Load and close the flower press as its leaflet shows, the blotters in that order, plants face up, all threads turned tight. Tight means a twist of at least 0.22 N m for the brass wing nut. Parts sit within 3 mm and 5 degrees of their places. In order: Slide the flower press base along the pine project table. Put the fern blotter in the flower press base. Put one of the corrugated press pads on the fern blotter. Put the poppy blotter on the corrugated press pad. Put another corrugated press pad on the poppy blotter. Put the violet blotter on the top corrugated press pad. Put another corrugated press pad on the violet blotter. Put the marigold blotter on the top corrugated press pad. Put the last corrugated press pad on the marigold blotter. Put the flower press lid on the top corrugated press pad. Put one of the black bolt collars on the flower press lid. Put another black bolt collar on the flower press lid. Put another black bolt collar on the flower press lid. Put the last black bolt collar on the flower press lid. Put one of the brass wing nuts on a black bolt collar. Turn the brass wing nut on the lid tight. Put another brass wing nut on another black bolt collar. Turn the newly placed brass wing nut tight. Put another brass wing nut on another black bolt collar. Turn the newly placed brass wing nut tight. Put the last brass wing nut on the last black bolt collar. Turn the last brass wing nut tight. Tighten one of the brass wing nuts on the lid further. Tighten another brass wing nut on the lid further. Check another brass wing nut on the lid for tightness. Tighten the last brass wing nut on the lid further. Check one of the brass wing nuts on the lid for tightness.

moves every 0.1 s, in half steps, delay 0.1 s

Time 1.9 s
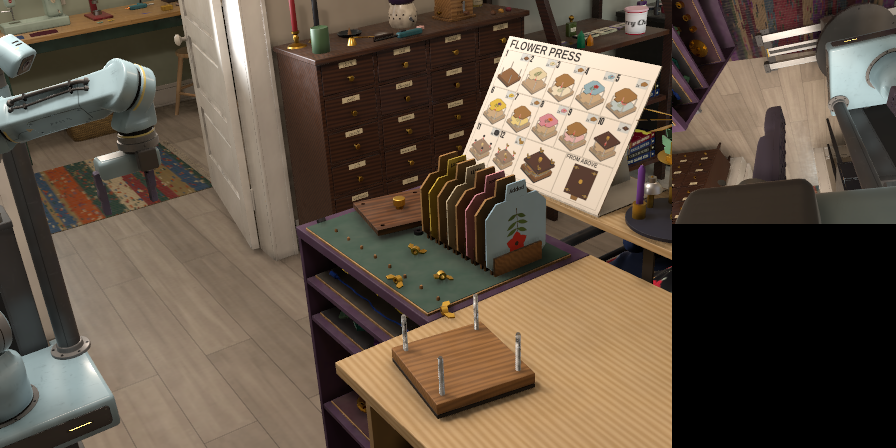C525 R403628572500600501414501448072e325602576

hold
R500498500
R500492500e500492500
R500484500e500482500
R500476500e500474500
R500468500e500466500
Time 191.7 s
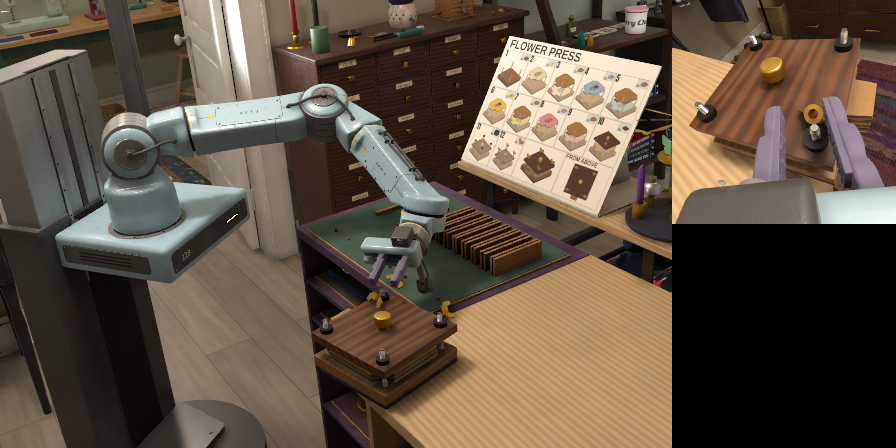C525 R505666547462522410408505540028e479621652

hold
hold
hold
R500500500500500500504
R500504500
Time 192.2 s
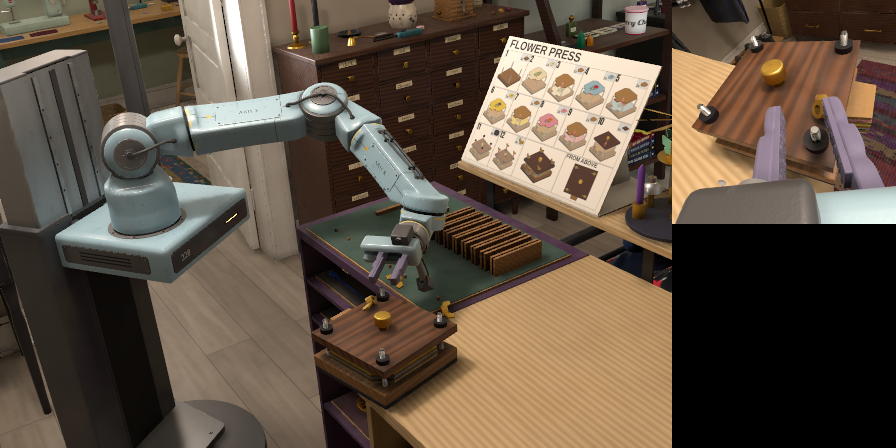C525 R505666547462522410408505540028e479620652

R500508502
R500512502
R500512502
hold
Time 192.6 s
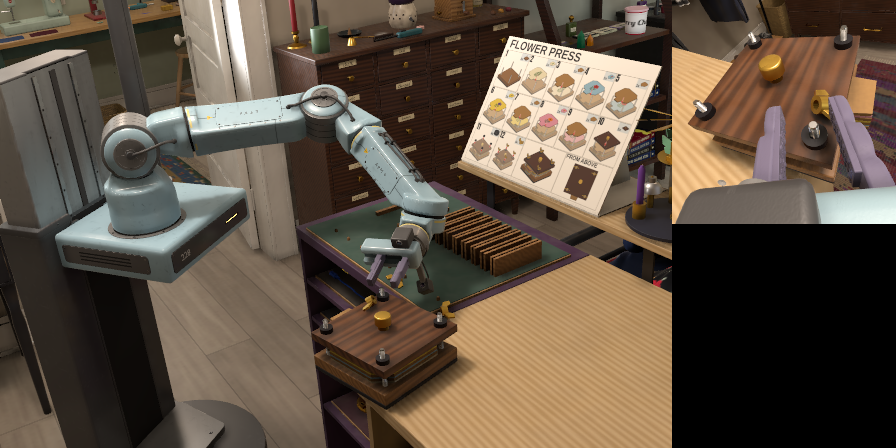C525 R505668548462522410408505540032e479622652

R500502500
hold
hold
R500500500500500500520
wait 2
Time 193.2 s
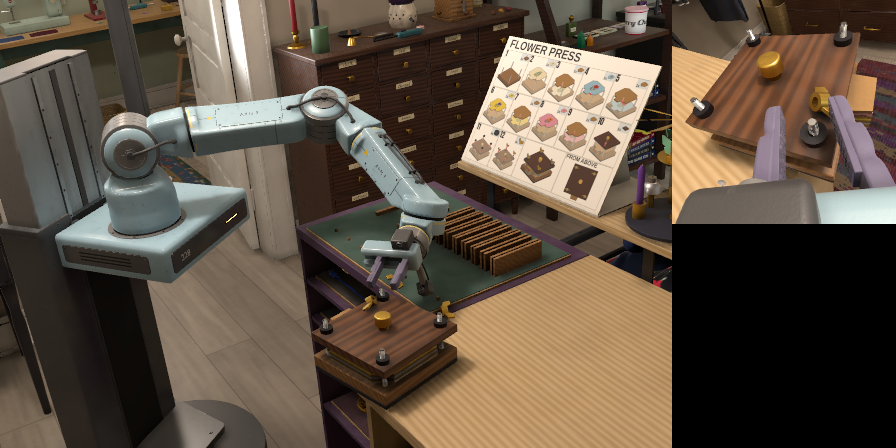C525 R505668548462522410408505540034e479622652

hold
hold
hold
R506500498
R512500495
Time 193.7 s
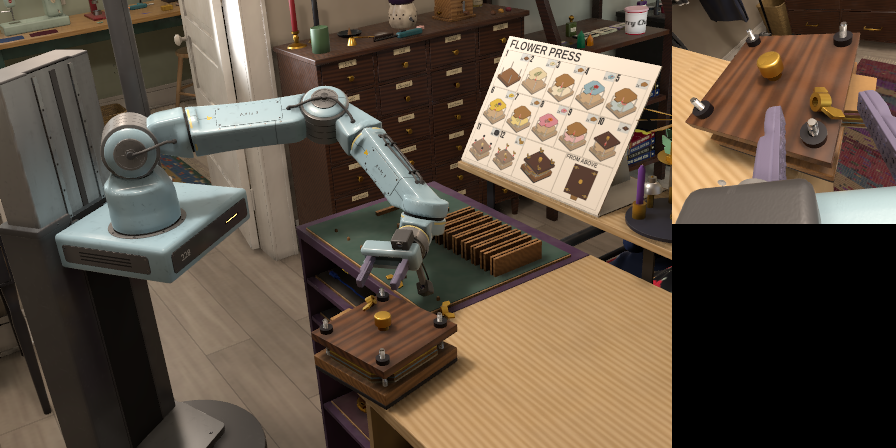C525 R505668548462522410408505540052e479622652

R510500497508494496500
R504500500518486493500
R500500504534474490500
R502506506548466489500
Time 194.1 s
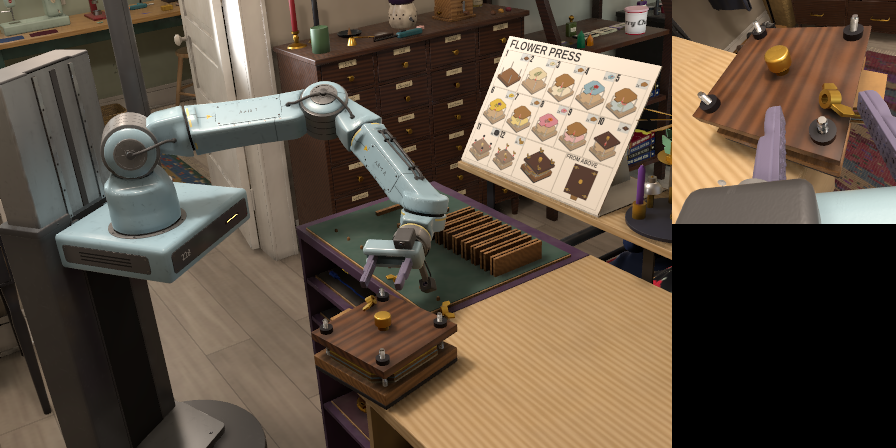C525 R507668547467528410407506536052e479618651

R503504510558460491500e476362467
R503506512564456493500e467356436
R503506510560456497500e457366404
R502504508556458503500e445376375
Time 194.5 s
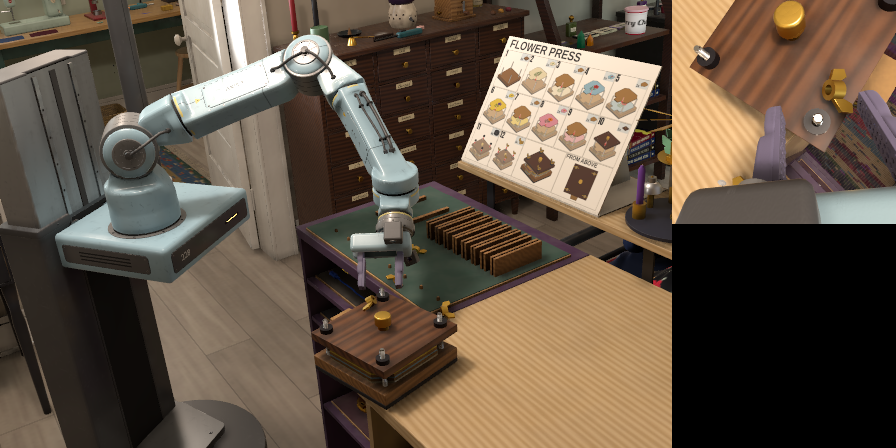C525 R507670549494564424400503509052e475590645

R501502510552460507500e437398363
R501500510551464509500e437428367
R499502510549466511500e441458375
R499504510551462517500
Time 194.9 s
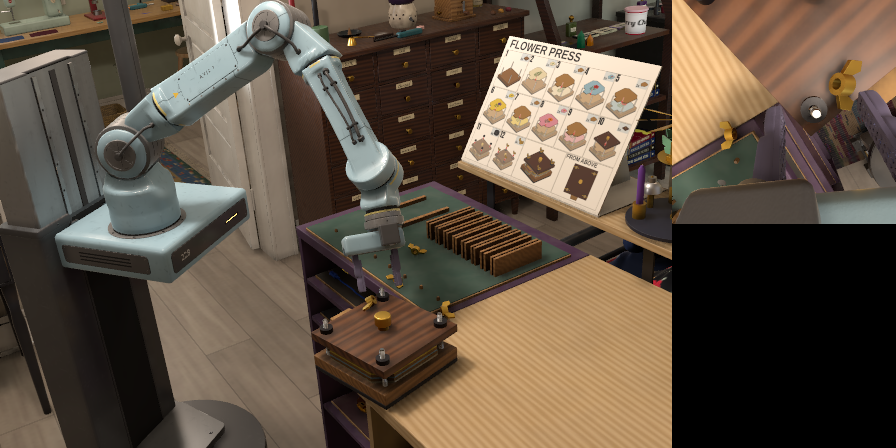C525 R507670551510589455402501481052e462569619

R497504510553460521500
R496502508545464520500
R496502506533474516500
R494504502519486509500
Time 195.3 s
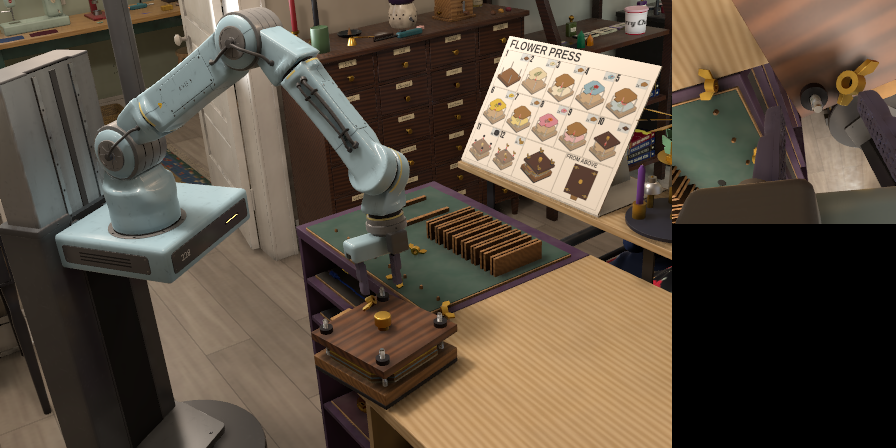C525 R507670553504600491411500454052e452568595

R488502495508494504500
R483502491
hold
hold
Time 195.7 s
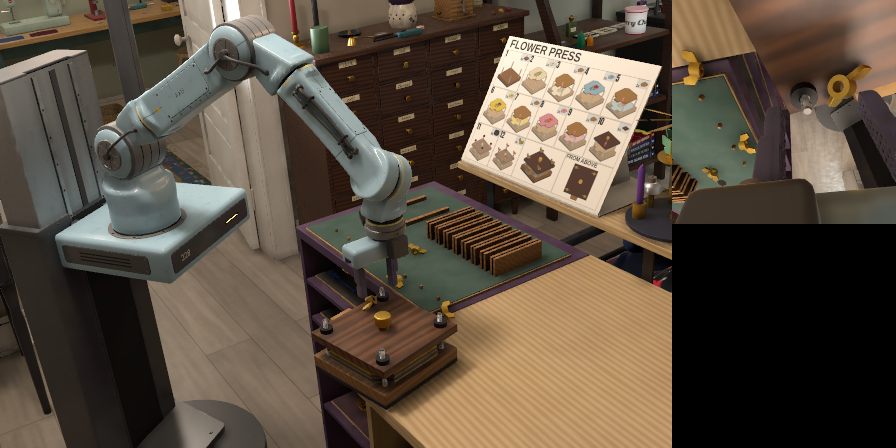C525 R505670553501600500415500448052e451570590

hold
hold
R500488498
R500476498
R500464500
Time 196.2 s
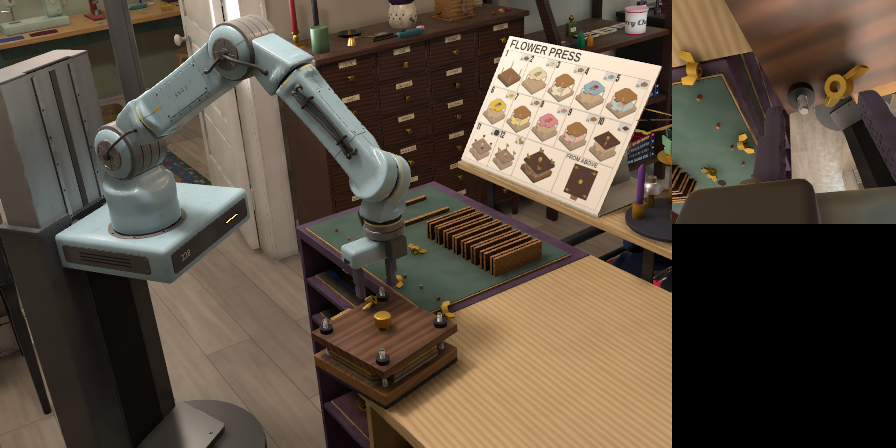C525 R504670553501600500414500448052e451569590

R498464498
R491478486496494498500
R483494473492486492500
R470502456485476485500
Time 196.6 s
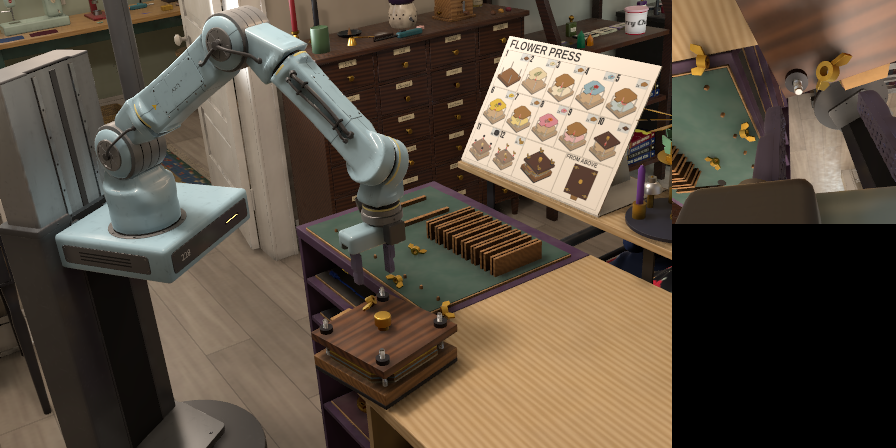C525 R504663551501600498415500447052e448565591

R459502444479464477500
R459502452474458471500
R464506468474456467500
R473512487476458463500
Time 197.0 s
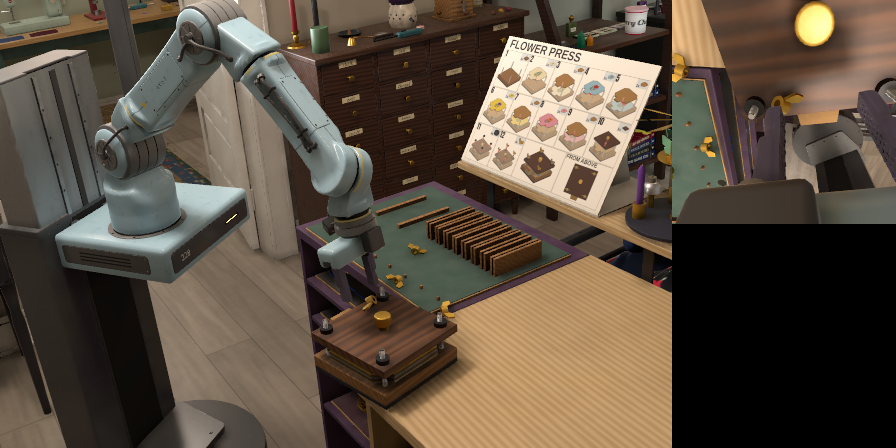C525 R496664541519597486431503427052e438559585

R480516501478460459500
R487522517480462457500
R492522528482464455500
R494520538481468453500
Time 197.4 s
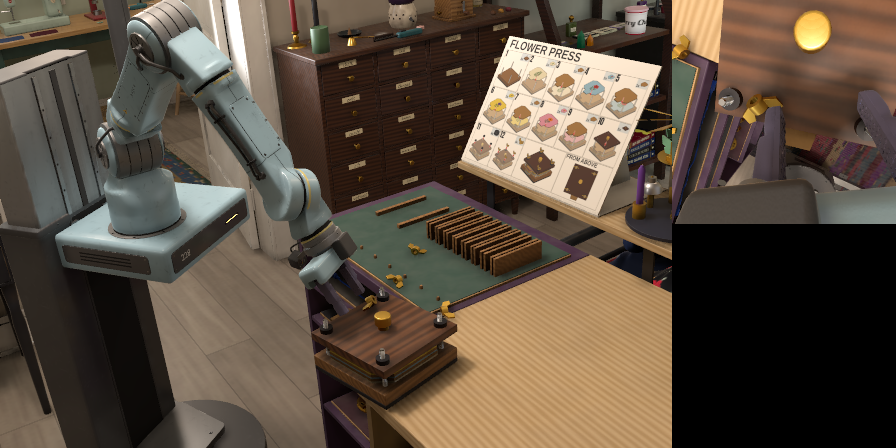C525 R491667540551584481458505409052e420559571

R492516544481470451500
R494510544484476457500
R496502532490484470500
R497500520495492482500
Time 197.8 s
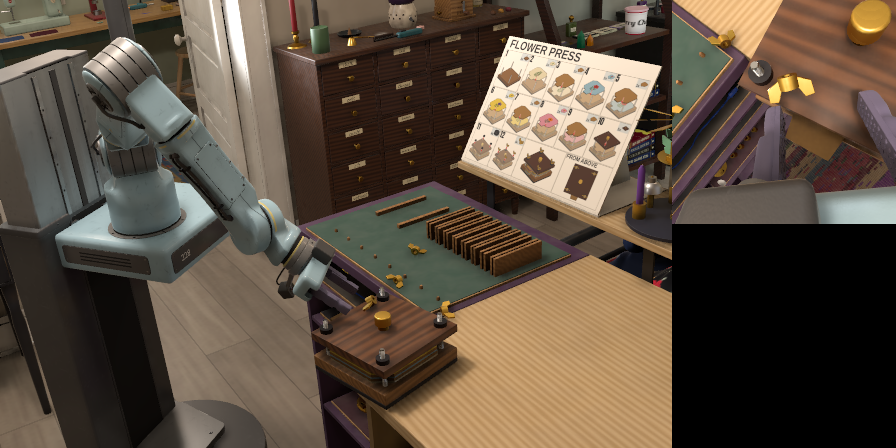C525 R489670549579559485480502402052e406570555

hold
R500502502
hold
hold
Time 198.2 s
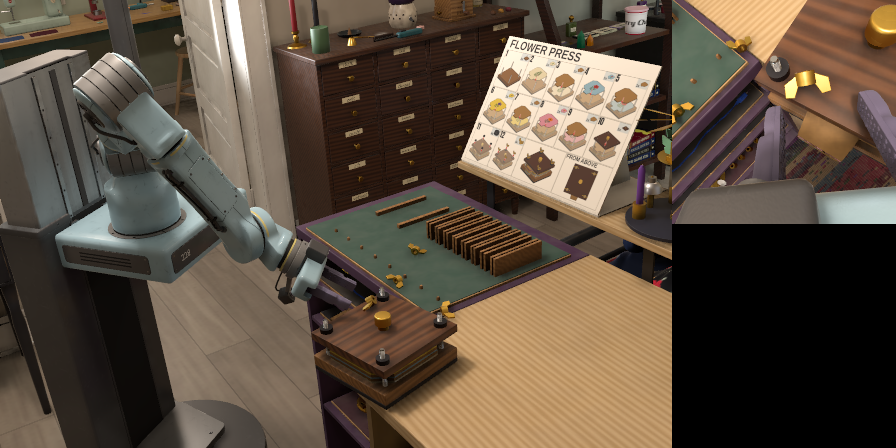C525 R489670551584553486484501401052e403574552

R508506500
R518512499
R524516499
R524516497
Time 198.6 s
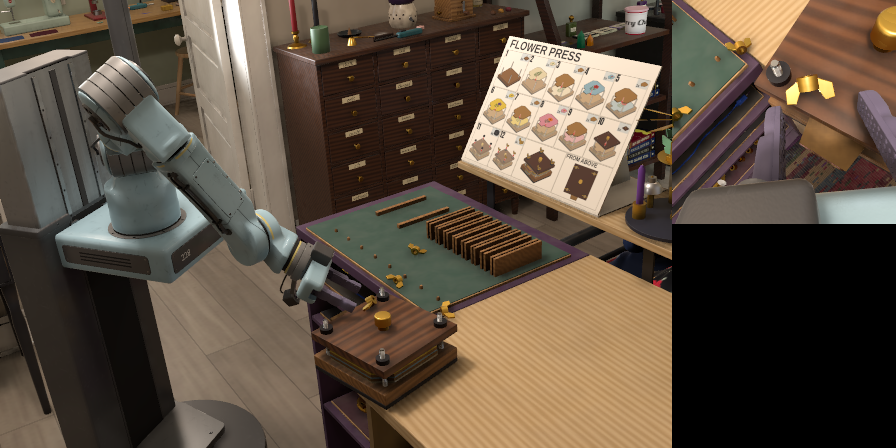C525 R492672551584553487484501401052e405575552

R518510495
R512506495
hold
R500502500
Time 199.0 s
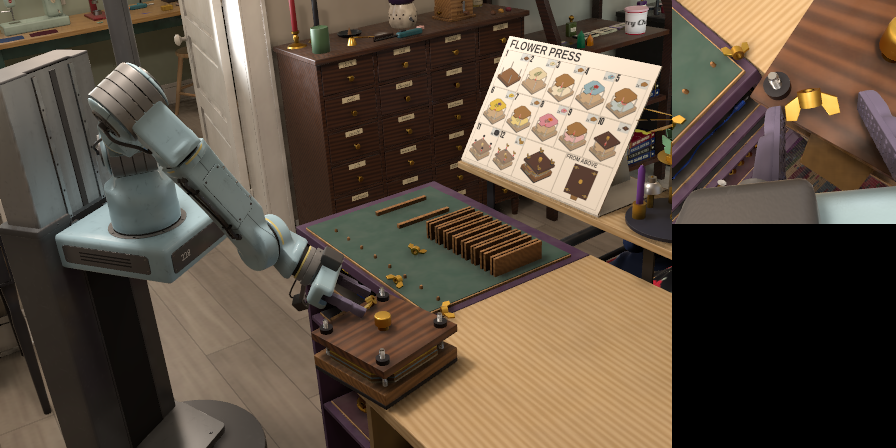C525 R495674550584553487484501401052e408578551

hold
hold
R500500500500500500480
hold
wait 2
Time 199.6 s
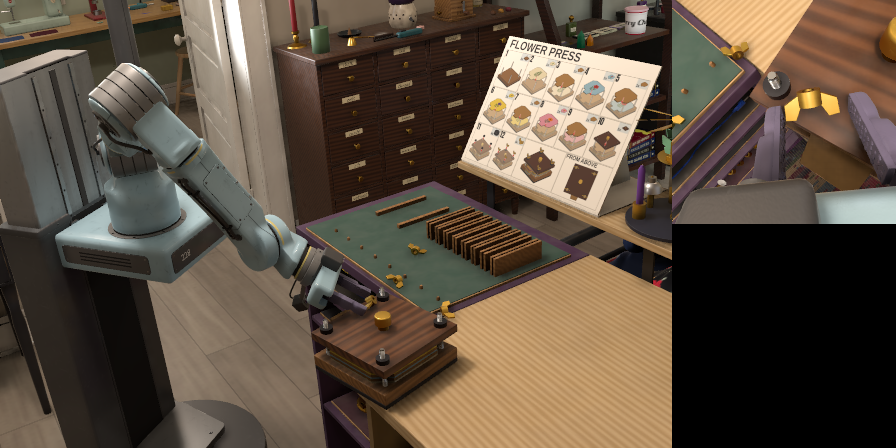C525 R495674550584553486484501401040e408578551

hold
hold
R500500500500500500490
hold
hold
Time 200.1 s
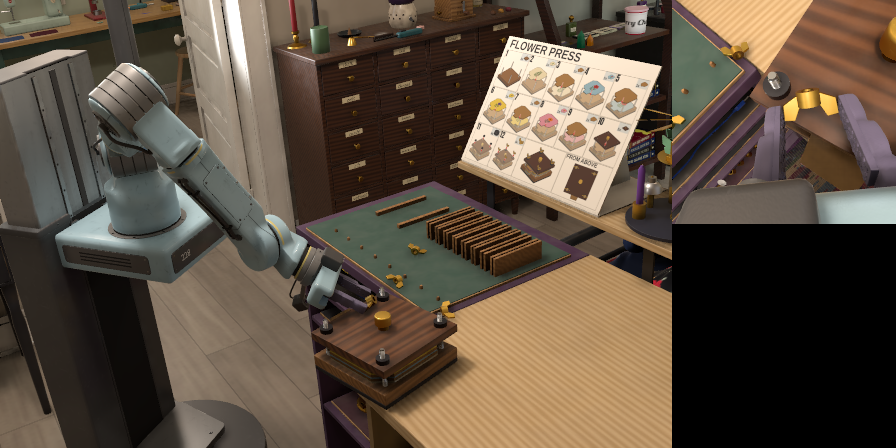C525 R495674550584553486484501401038e408578551

hold
hold
R500488500
R500474500
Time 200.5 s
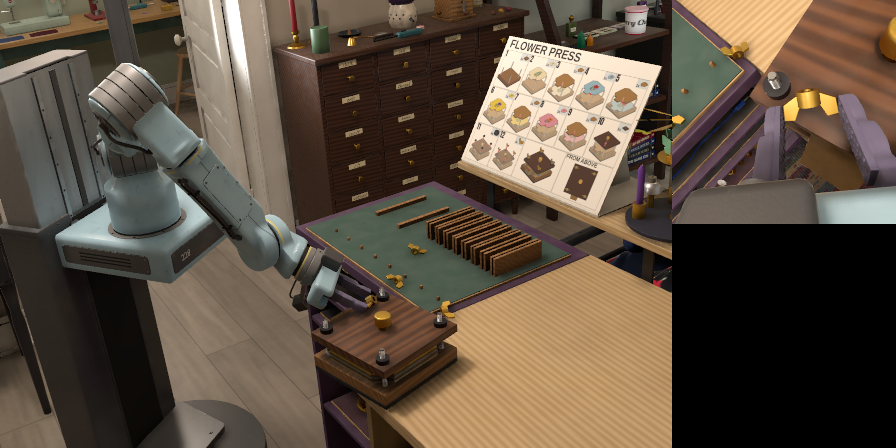C525 R495674550584553486484501401038e408578551

R500464500498496508500
R502462498497492516500
R502476498495488524500
R500492498494486530500
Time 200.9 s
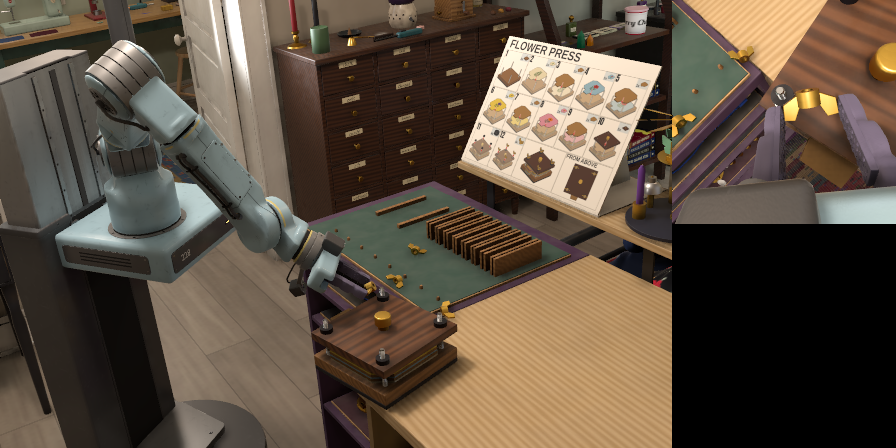C525 R495666550580559489488498401038e407570556

R498504498494484532500
R496508496494484532500
R492508494494484532500
R490506495494484532500
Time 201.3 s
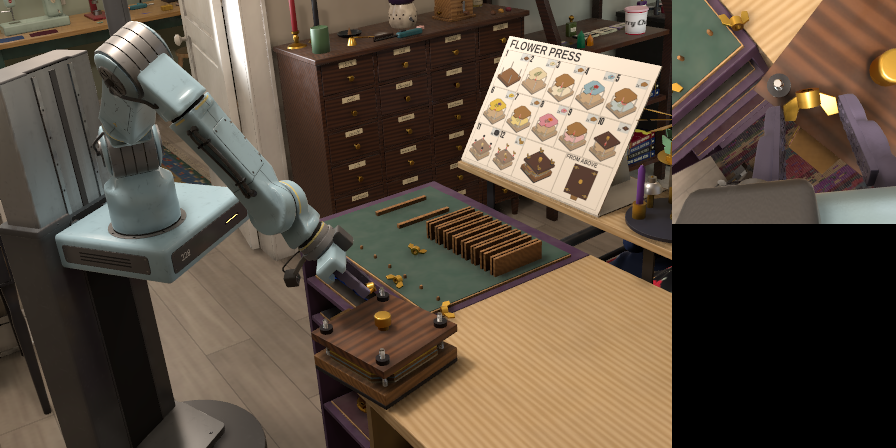C525 R494667549564576494501492400038e411564561

R488504493492482532500
R485504491492482532500
R483502491492484532500
R481500491492486532500
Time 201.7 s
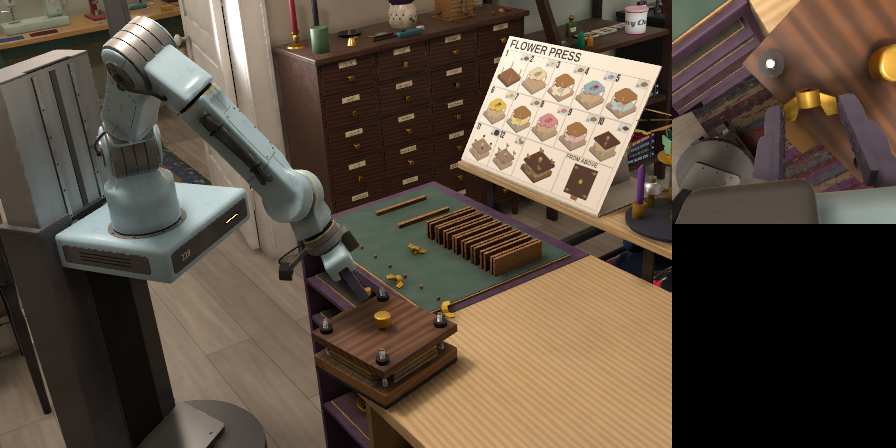C525 R491668548545589497516488402038e414563563

R481498489492484532500
R481498487492484532500
R481498485492486532500
R483498485492486532500
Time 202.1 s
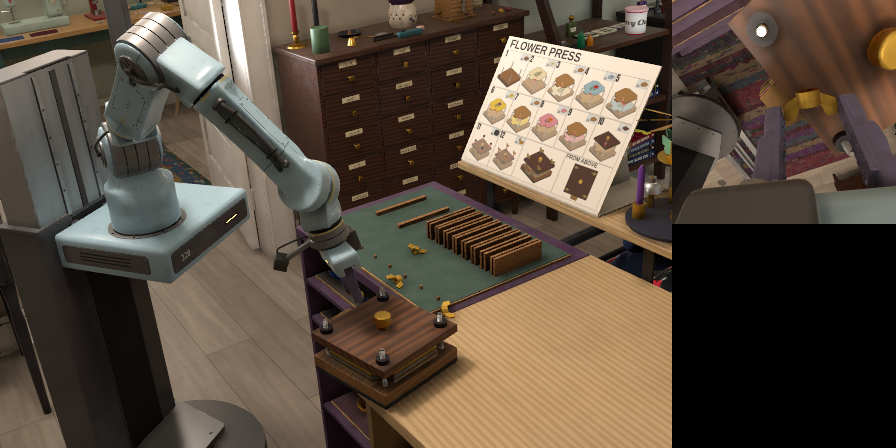C525 R487668545519598494532488406038e420563567

R483496485492486532500
R483494483490486533500
R483492483490486533500
R485492483490486535500
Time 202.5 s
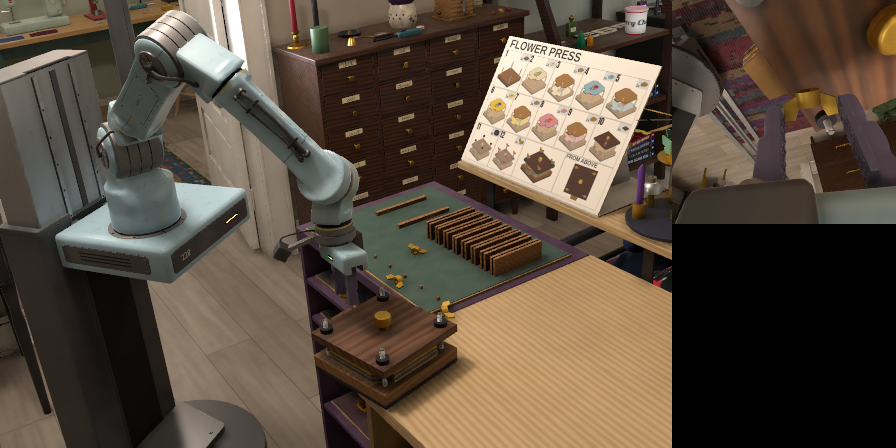C525 R484667542499599489543491410038e425563570

R487492483490488535500
R491490484490490535500
R493490486488490535500
R497490488488490533500
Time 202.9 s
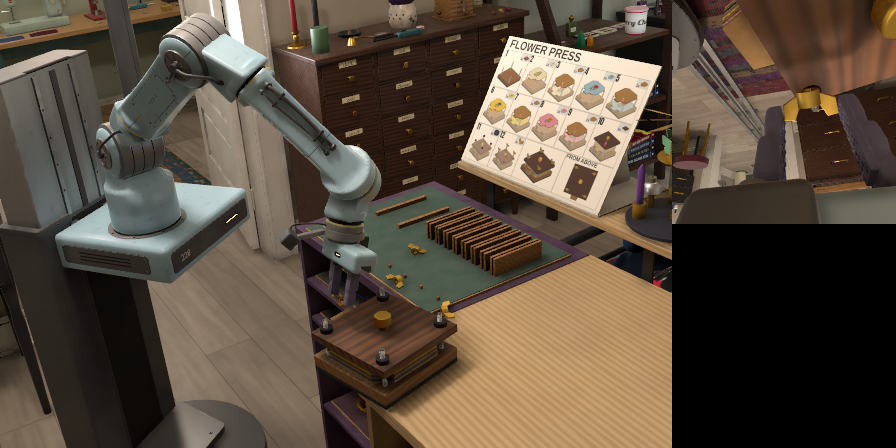C525 R481665538475595481552496415038e434566574

R499488490488492533500
R504488492486494535500
R510490497484494535500
R516490503484496533500
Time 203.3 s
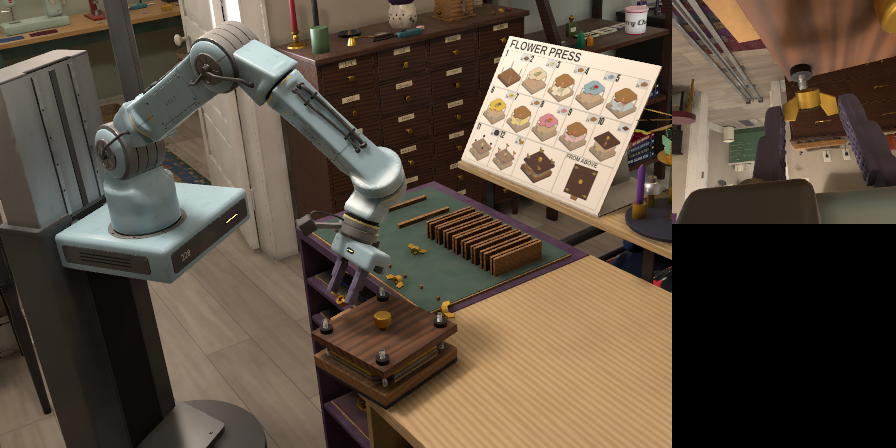C525 R481662536453583470557502418038e444571580

R521490509484498533500
R527492519482500533500
R536496532480500531500
R544500546478502529500
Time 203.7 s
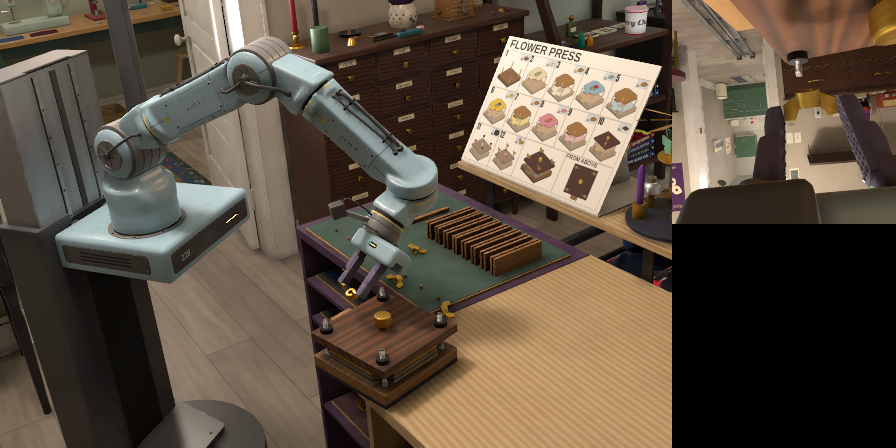C525 R486660539435565460556505418038e457580589

R553506563475506525500
R554514571477506519500
R539520554483504513500
R515522525
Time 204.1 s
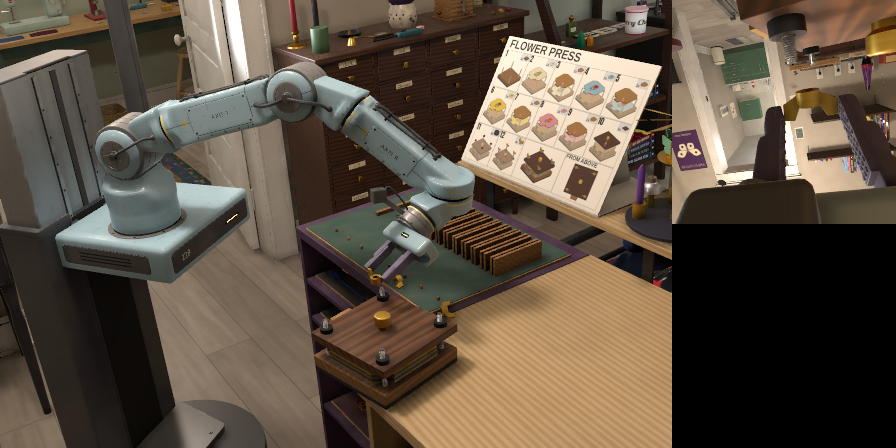C525 R497662553425546453553500415038e471595604

R502514506498502500500
R500506502
Re497500490
hold
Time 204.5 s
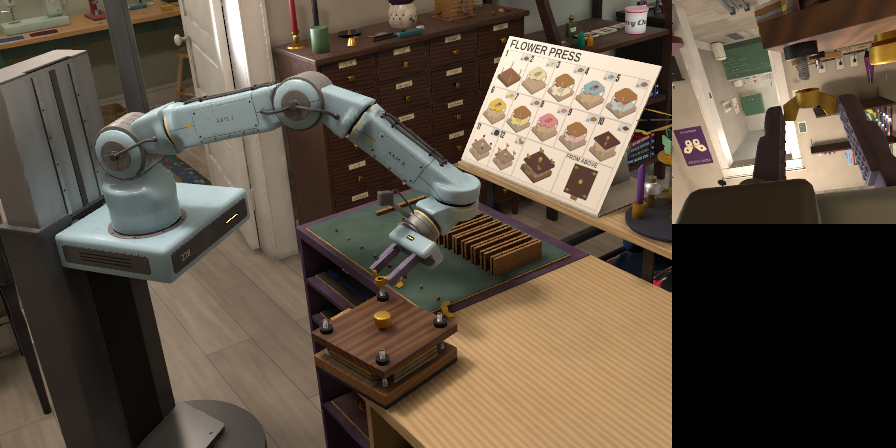C525 R498665555424544453552499415038e473601607

hold
hold
R502502502
R504504502
R502506502
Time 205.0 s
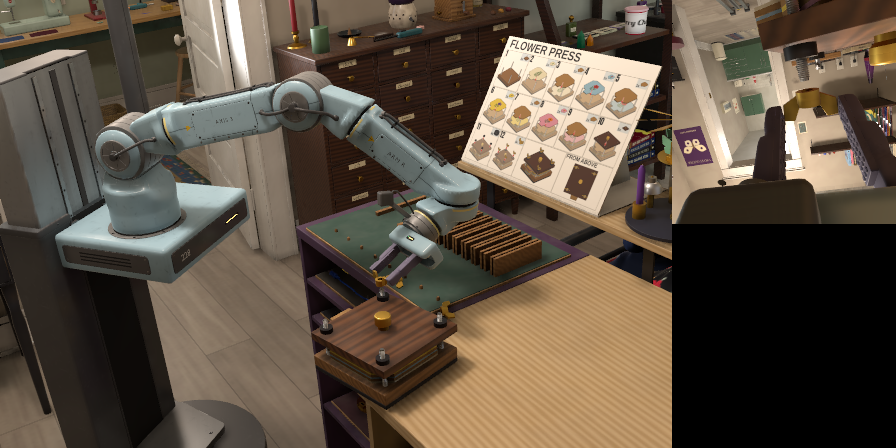C525 R498665555424544453552499415038e473601606

R500504502
R500502500
hold
hold
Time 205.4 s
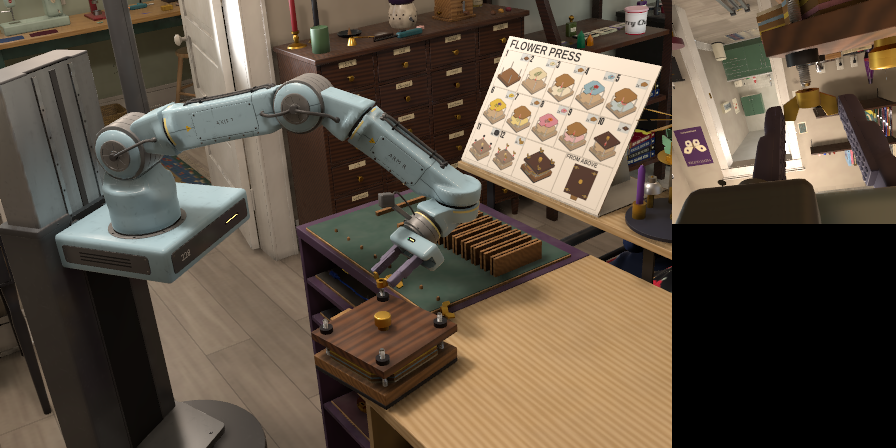C525 R499666555424544453552499415038e473602606

hold
hold
R500502500500500502500
hold
R500504500
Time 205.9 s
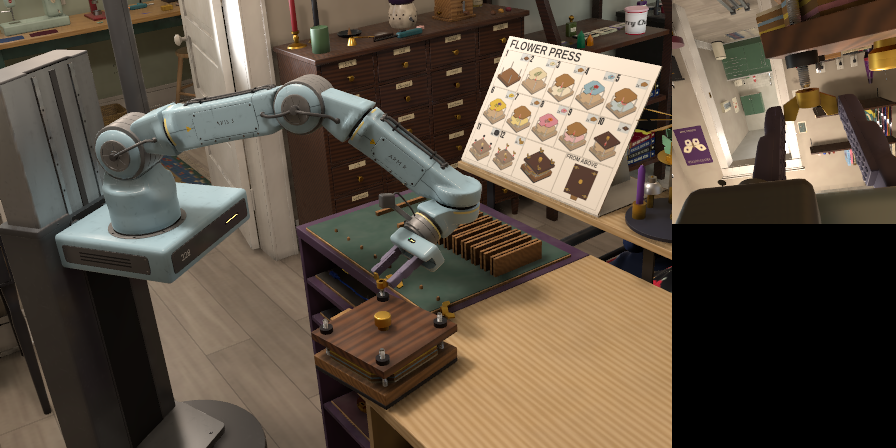C525 R499666555423544453552499415038e473602606

hold
R500504500
R500504500
R500504500
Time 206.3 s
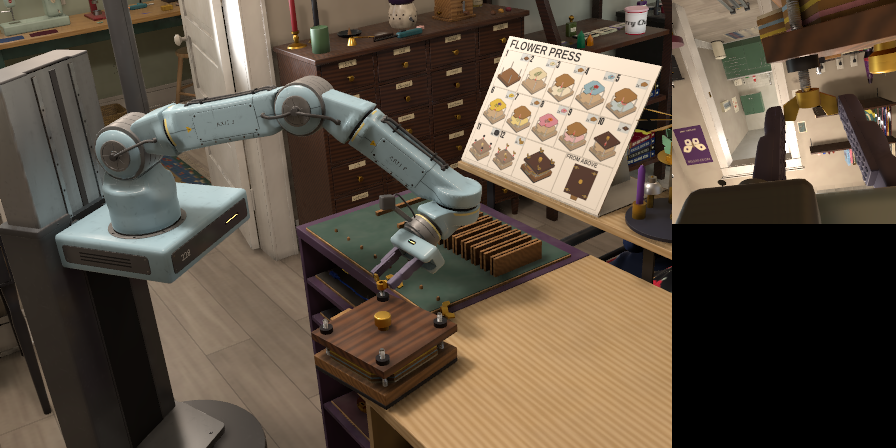C525 R499667555423544453552499415038e473603606

R500506500
R500508500
R500510500
R500508500
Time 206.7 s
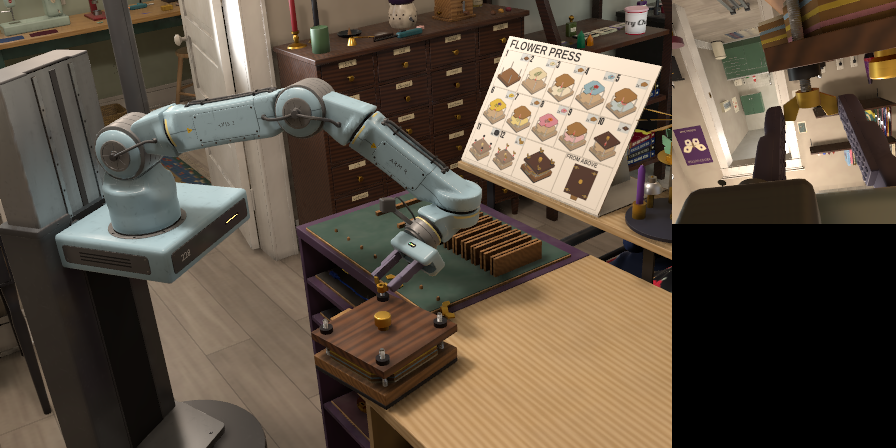C525 R499668555423544453552499415038e473604606

R500504500
hold
hold
R500502500500500500513
hold
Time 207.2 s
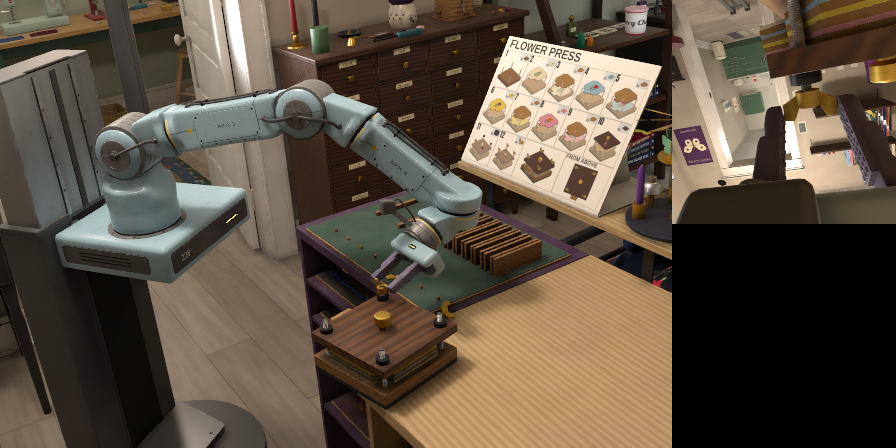C525 R499669555423543453552499415039e474604606

hold
hold
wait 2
R498498504
R496498508500502498500
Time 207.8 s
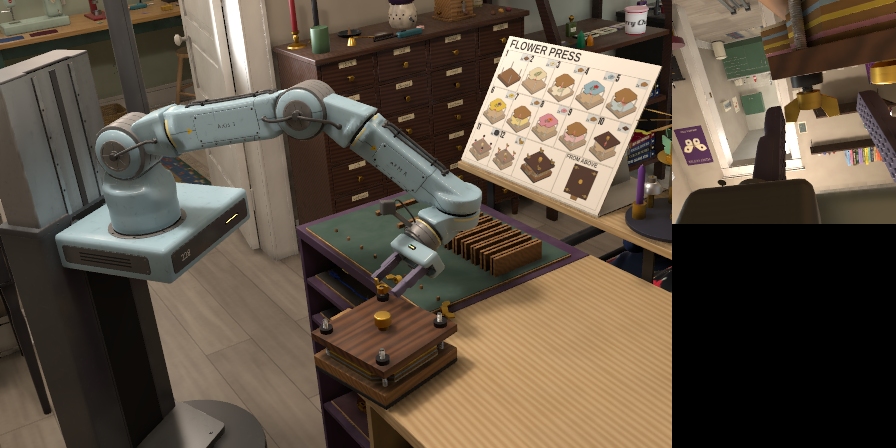C525 R499669555423543453552499415051e474605606

R498500508504510494500
R502502504505522488500
R506502502509542476500
R510500503512562463500
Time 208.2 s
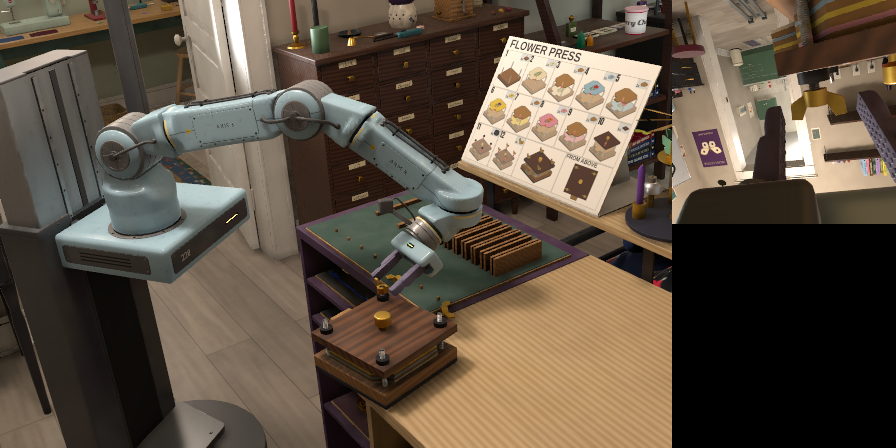C525 R499669557422550464541499409051e473604604

R514500501510572455500
R516502499506576454500
R514502499500574456500
R512500497494570460500
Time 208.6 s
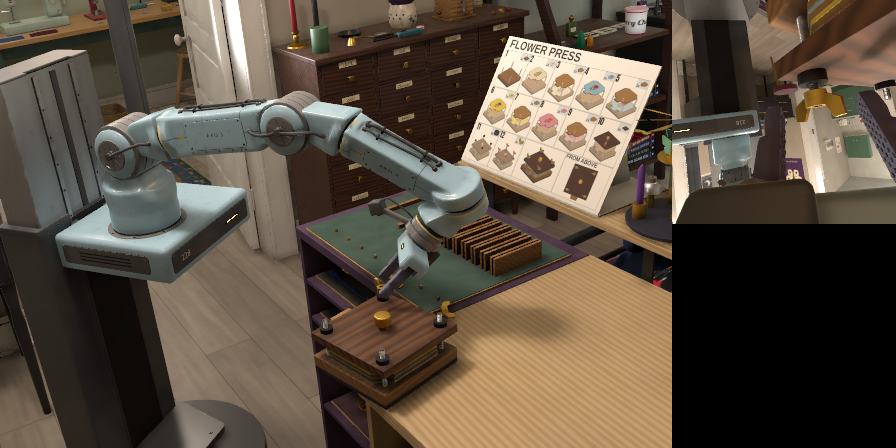C525 R502669557434575506489499401051e468606591

R514500495488570461500
R514502493484566465500
R514502493480564467500e450426471
R512500491474568469500
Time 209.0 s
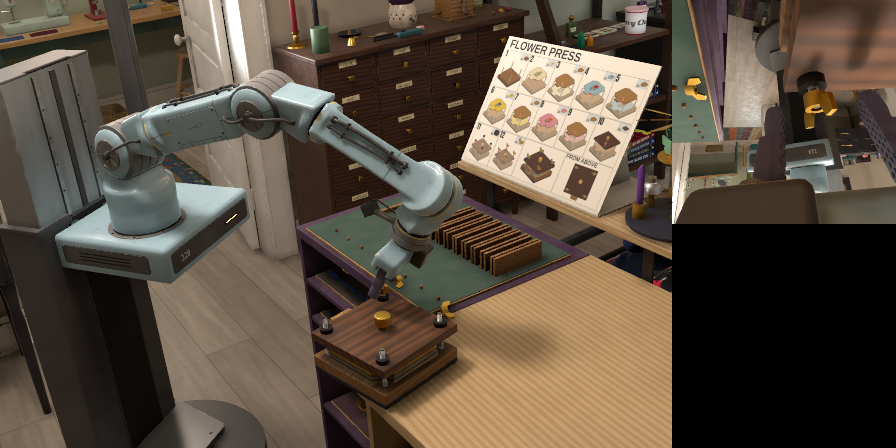C525 R505670556465591524443500418051e458593582

R509500487468572472500
R509502487465570478500
R509502485465568480500
R507500488471552486500
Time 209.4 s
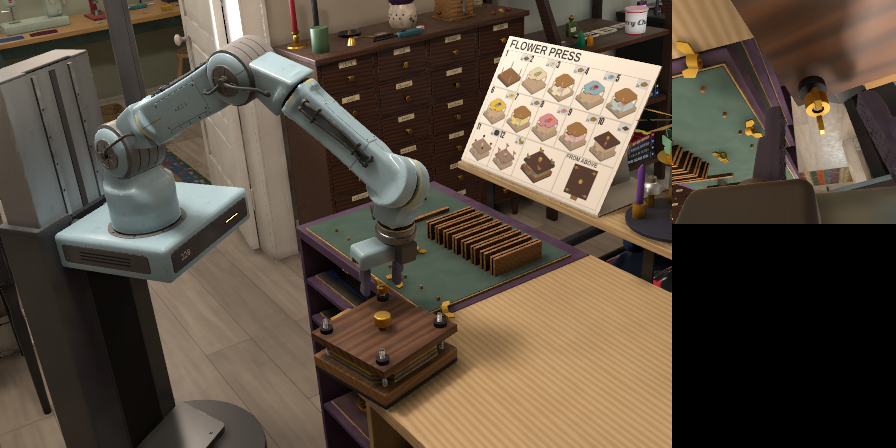C525 R507670554494599512409499458051e450577582

R501500490482532493500
R494502492490516499500
R484502493
R488498497
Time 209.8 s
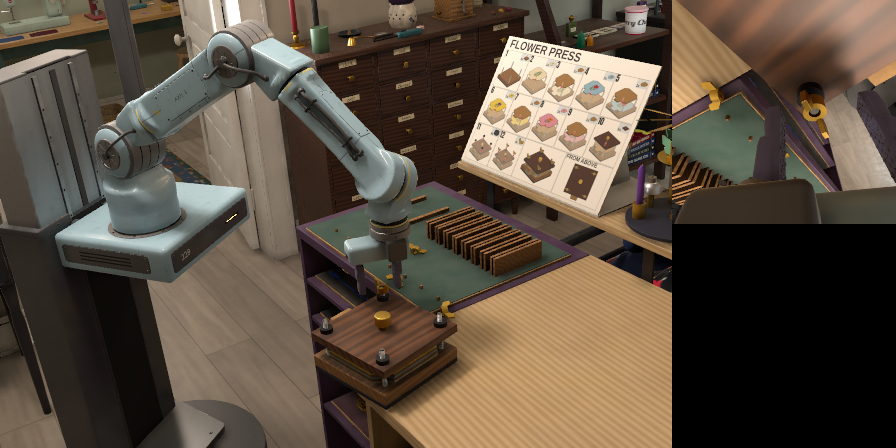C525 R506670552500600500402500478051e450572587

hold
hold
hold
R499502482500500500490
R496500464
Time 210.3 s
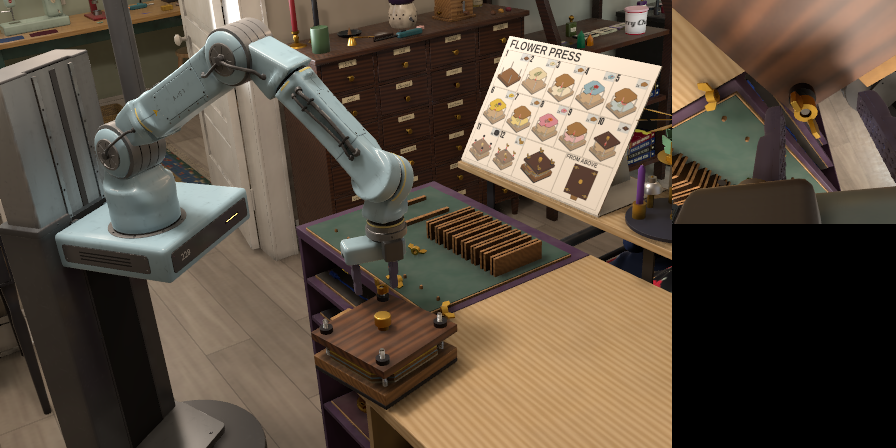C525 R505670551500600500402500478051e450571587

R484500465
R473500477
R463500490
R460500500
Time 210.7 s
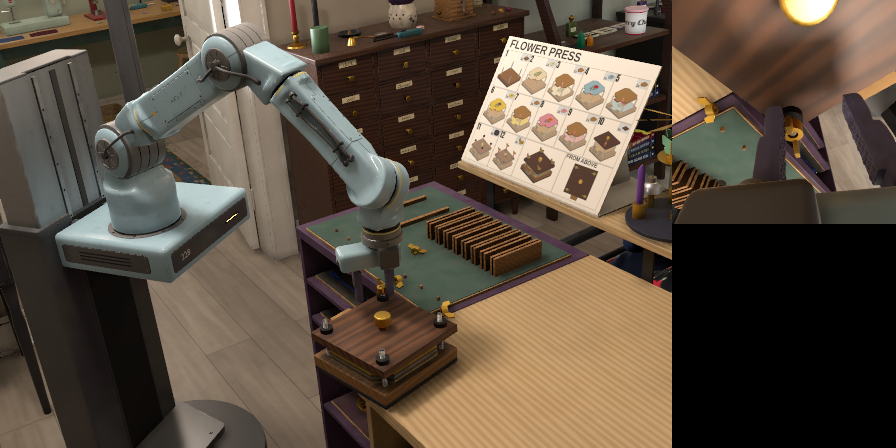C525 R502670545500600500402500478041e448572584

R465500518
R476500533
R488500545
R498500546
